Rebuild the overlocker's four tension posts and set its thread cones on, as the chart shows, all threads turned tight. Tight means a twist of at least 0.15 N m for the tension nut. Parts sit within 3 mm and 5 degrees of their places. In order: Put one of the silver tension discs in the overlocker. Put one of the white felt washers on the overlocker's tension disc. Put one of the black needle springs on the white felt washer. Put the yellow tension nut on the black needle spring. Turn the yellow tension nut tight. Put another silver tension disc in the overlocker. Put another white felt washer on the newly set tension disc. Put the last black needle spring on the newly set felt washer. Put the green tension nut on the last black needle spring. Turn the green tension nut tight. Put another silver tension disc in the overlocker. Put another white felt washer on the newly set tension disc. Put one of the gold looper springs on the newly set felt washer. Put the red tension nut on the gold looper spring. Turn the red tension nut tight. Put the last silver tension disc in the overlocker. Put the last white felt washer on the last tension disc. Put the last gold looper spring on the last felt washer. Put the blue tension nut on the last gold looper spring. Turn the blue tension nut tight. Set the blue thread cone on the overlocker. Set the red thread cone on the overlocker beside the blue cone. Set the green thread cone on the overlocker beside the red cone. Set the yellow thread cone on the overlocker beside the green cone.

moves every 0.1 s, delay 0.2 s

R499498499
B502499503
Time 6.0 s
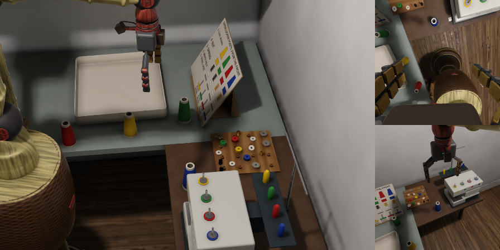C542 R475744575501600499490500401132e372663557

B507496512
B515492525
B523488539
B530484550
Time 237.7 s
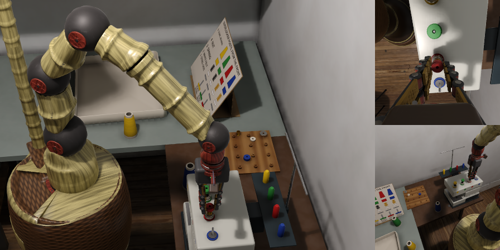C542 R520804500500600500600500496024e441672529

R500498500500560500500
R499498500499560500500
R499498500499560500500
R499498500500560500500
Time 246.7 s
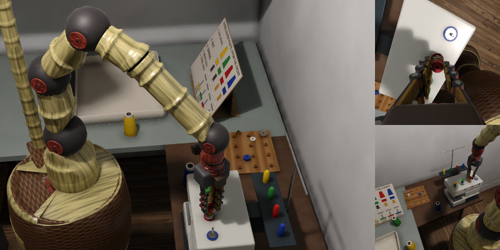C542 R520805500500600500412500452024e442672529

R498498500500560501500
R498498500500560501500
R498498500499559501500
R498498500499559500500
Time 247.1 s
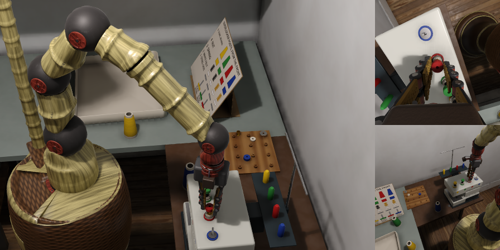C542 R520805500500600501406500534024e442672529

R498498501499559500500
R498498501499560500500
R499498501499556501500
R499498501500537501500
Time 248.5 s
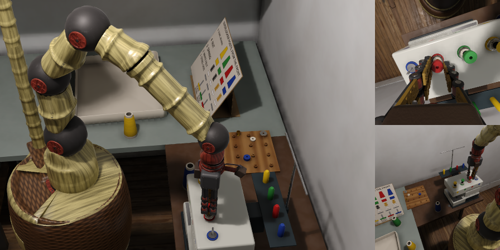C542 R520805500500600500514500599027e441672529

R499499500500478500500
R499499500500457500500
R499498500500445499500
R498498500501443499500
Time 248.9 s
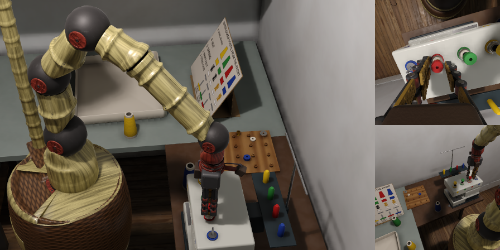C542 R520804500500600500503500600032e442672529

R498498500501443499500
R498499499500443500500
R499498500500443499500
R499498500500444500500
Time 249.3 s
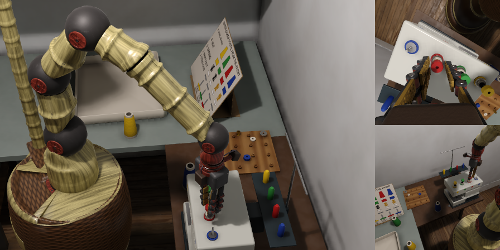C542 R520804500500600501432500573032e442672529

R499498500500444499500
R499499500500443499500
R499499501501443500500
R499498500501443500500
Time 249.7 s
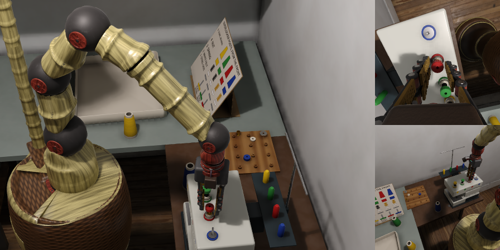C542 R520804500500600500400500503032e442672529

R499498500500443500500
R499498500500443499500
R499498501500443499500
R499498501501443499500
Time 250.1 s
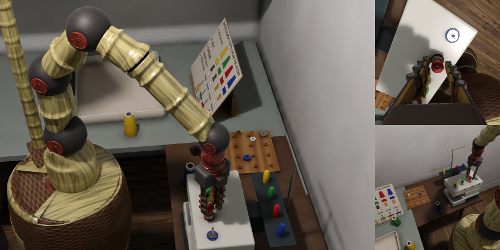C542 R520804500500600500428500430032e442672529

R498499501500443500500
R499499501500443500500
R499499501500443499500
R499498501501447499500
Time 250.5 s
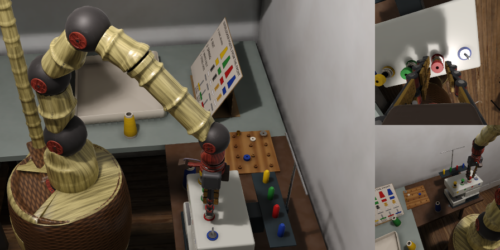C542 R520804500500600500500500400032e442672529

R498498501500466500500
R498498500500486500500
hold
R499499500500500500486
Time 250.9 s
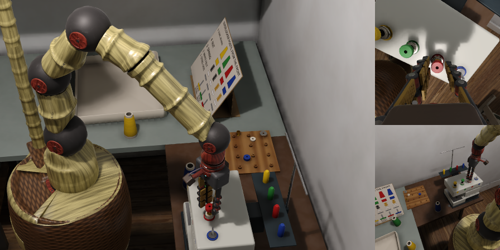C542 R520804500500600500563500423032e442672529

hold
R499498501
hold
hold
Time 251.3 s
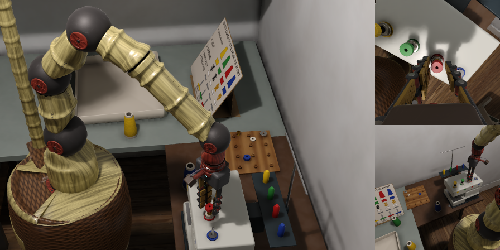C542 R520805500500600500565500424032e442673529

hold
hold
R499498500500500499493
R499498500500503499504
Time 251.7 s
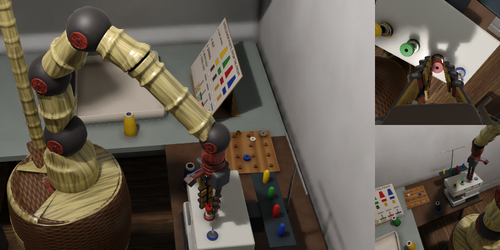C542 R520805500499600500565501424024e442673529

R499498500500521500500
R499498500499541500500
R499498500499552500500
R499498500500555500500
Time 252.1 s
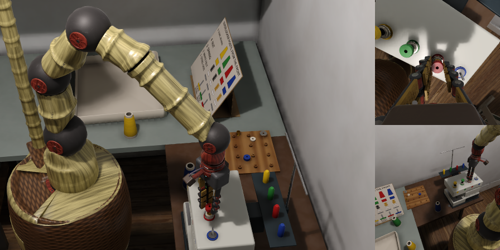C542 R520805500500600500557500418024e442673529

R498498500500555500500
R498498500500555500500
R498498500499555501500
R498497500499555501500
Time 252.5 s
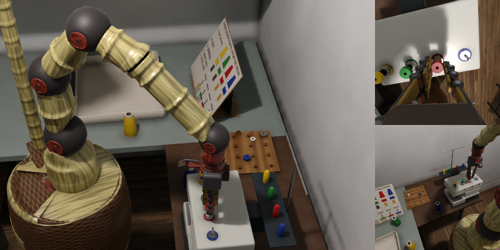C542 R520805500500600500485500401024e442672529

R498497500499555500500
R498498500500555500500
R499498500500555500500
R499498500500555500500
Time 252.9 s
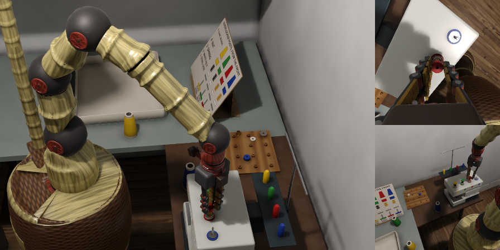C542 R520805500500600500421500439024e442672529

R499498500499555500500
R499498499499556500500
R499498500499556500500
R498498500499552500500
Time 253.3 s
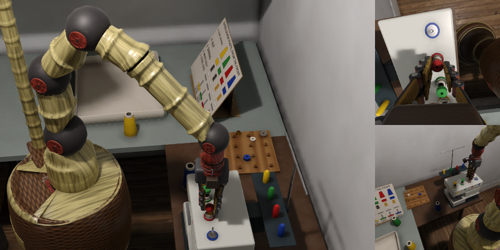C542 R520805500500600500400500510025e442672529

R498498500500534500500
R499498500500515500500
hold
hold
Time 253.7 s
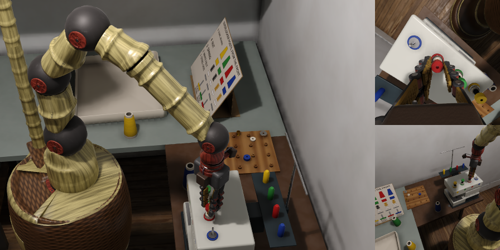C542 R520804500500600500428500569025e442672529

hold
R498498500500523500500
R498498500500546500500
R498498500499558501500
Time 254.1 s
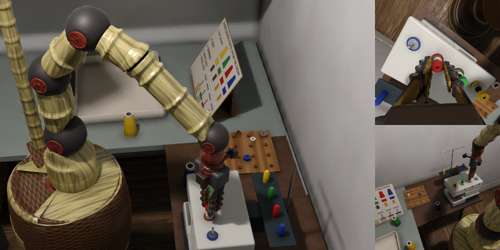C542 R520805500500600500430500572024e442672529

R497498500499556501500
R498498501500537500500
R498498500500516500500
hold
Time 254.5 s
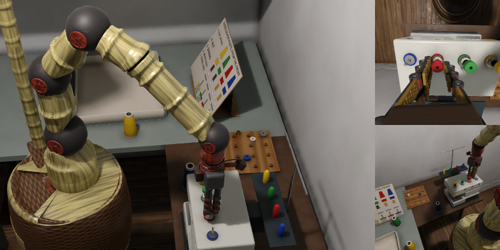C542 R520804500500600500491500600025e442672529

hold
R498498500500501500511
hold
hold
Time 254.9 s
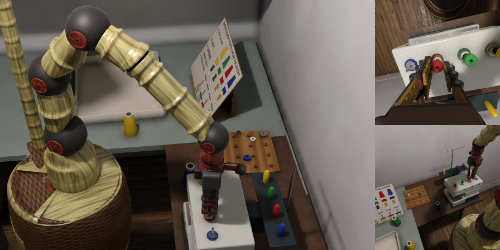C542 R520804500500600500505500600024e442672529

hold
hold
R499499501
hold
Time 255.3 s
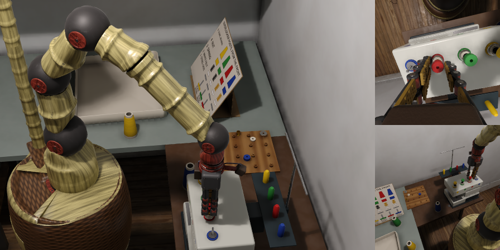C542 R520804500500600501506499600034e441672529

hold
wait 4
R498498501
hold
hold
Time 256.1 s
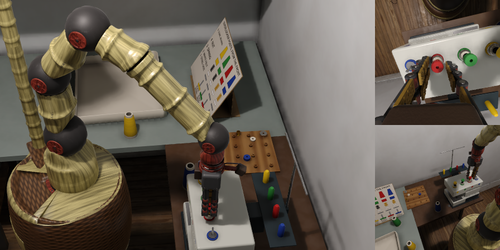C542 R520804500500600500506500600035e442672529

hold
R499485501
R500473503500499500500
R503469517500497500500
R506476534500494500500
R510487548500492500500
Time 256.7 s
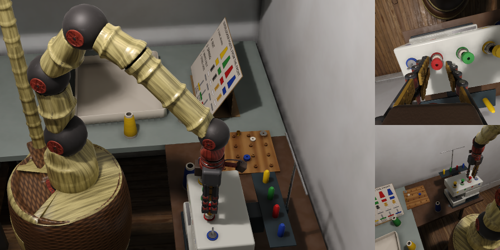C542 R520800501500600500505500600035e439671530

R512496554500491500500
R512502556500490500500
R512503556501490500500
R512503556501489500500
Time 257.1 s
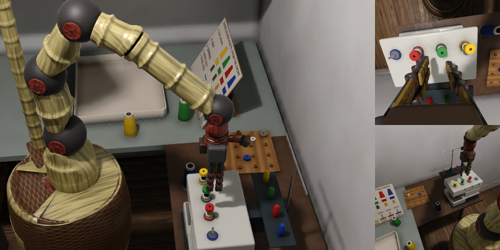C542 R524794518500600500495500600035e437669535

R512504555501489500500
R514507555501488499500
R514510554502488499500
R514514554502488500500
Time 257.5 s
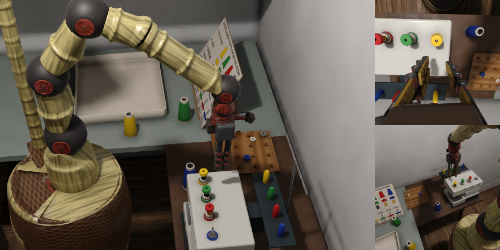C542 R529796540499600499480501598035e441671541

R515515553501488500500
R516516553501489500500
R517515553501489499500
R517515552501490499500
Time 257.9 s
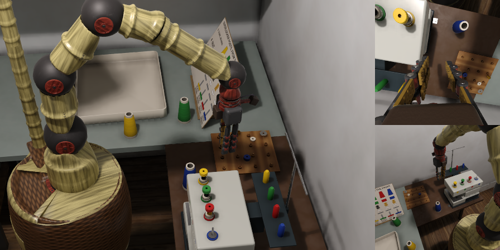C542 R535801562499600499464501593035e450674548

R518515552501490499500
R519516551502491500500
R520516551502492500500
R522516550501493499500
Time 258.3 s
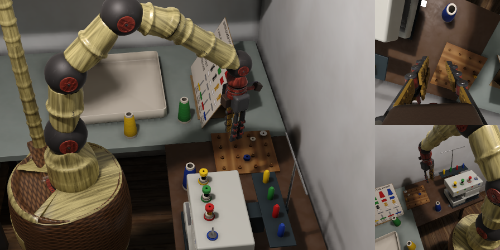C542 R542807584500600499451501587035e460680557

R524516550501493499500
R525516548501493499500
R527516547502492499500
R531515545502491499500
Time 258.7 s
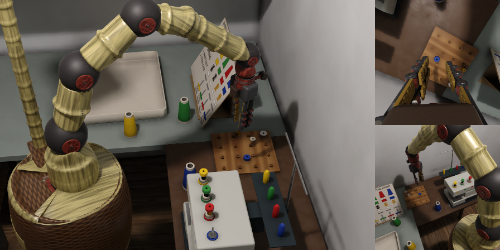C542 R551814605500600499442501581035e471688568

R534515543501490500500
R536515541501490499500
R537517540501490499500
R536520537501491499500
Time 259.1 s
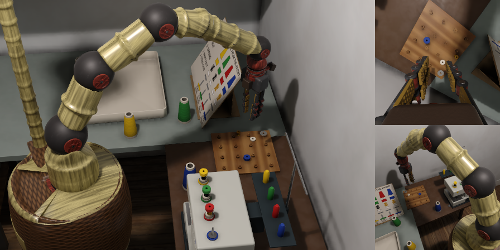C542 R563820624499600499432500574035e482701580

R533525533501492499500
R521538520501495499500
R509549507
R501556498
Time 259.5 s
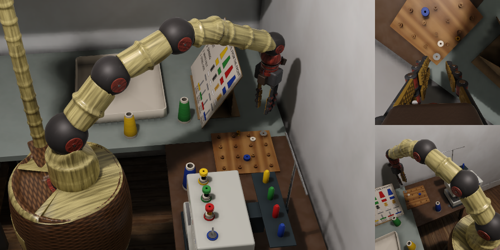C542 R578829640499600499423500564035e493720590

R499554497502500499500
R499547497
R500536498
R500519498
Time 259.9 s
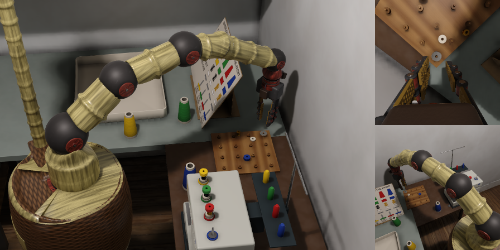C542 R580850642500600499422500563035e498734594

hold
hold
hold
hold
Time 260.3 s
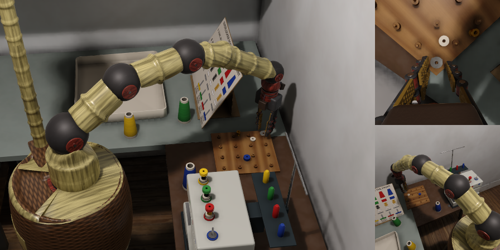C542 R580860642500600500422500563035e500740594

hold
hold
R500499498
R500498497
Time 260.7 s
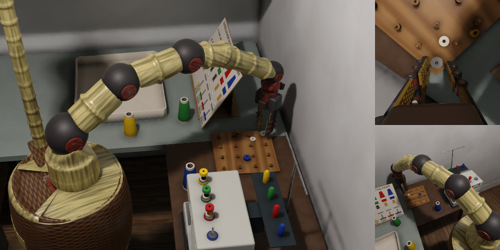C542 R580860642500600500422500563035e500740594

hold
hold
hold
R498500498
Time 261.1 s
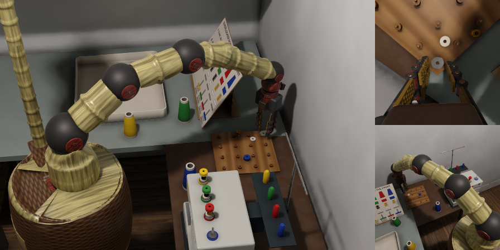C542 R580860642500600500422500563035e500740594

R498501497
R498505497
R499508498
R499508498
R499504499
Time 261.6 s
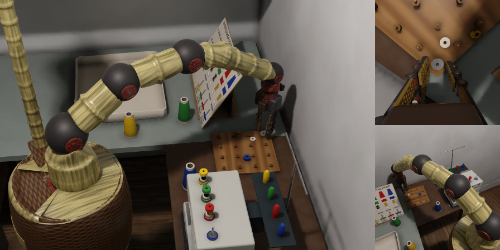C542 R580861641500600500422500563035e500740594

hold
hold
R499498498500500500490
hold
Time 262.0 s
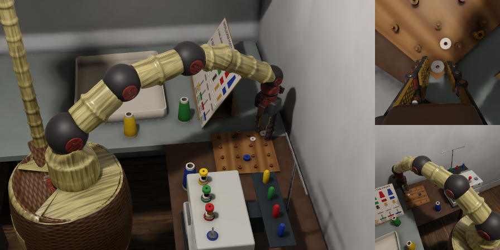C542 R580864641500600500422500563035e501742594

hold
R500498499
hold
hold
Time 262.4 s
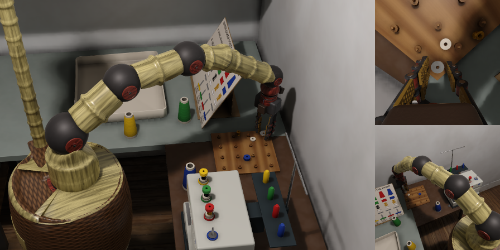C542 R580864641500600500422500563034e501742594

hold
R499498499500500500497
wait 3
R499482498
R500465498
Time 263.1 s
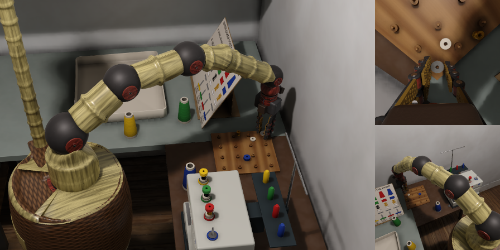C542 R580864641500600500422500563027e501742594

R501447499
R498443498
R499438499
R497440497
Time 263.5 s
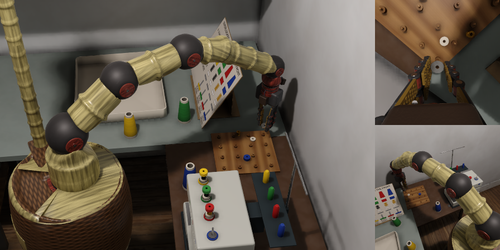C542 R580850641500600500422500563027e499735593

R485449489500501500500
R469462478500502500500
R456473469500503501500
R453479466500503501500
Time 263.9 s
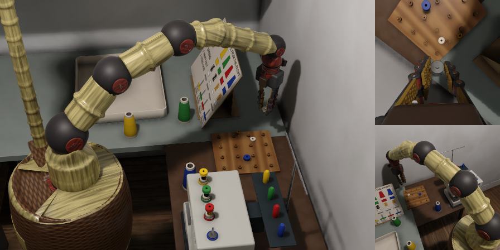C542 R576829639501600500423500564027e493720590

R453484463499503501500
R456485461499503501500
R459483458500503501500
R462482455500503501500
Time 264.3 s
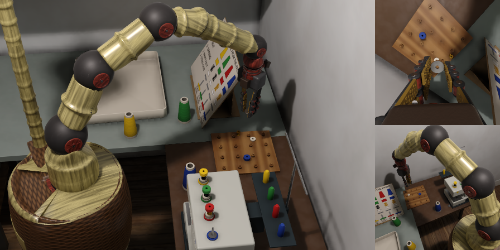C542 R558821625501600500425500567027e480700581

R465482451499503501500
R468482449499504501500
R473481448
R477481446500503501500
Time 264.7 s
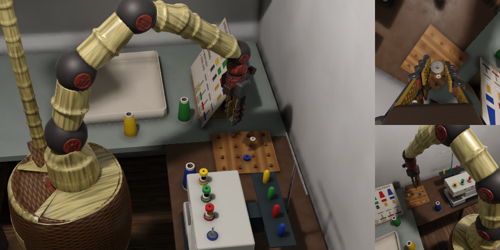C542 R544815609501600501428500569027e466687569

R481482444499503501500
R484482443499504501500
R486482443499503501500
R487481443499503501500
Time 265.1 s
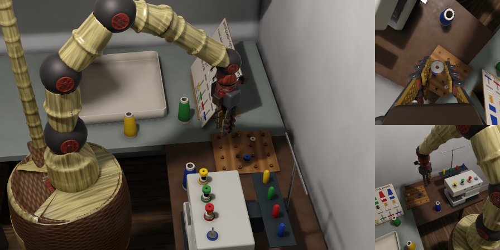C542 R534808585501600501432500573027e454678557

R488481442499503500500
R490482442499503500500
R491483441499503500500
R491486441499503501500
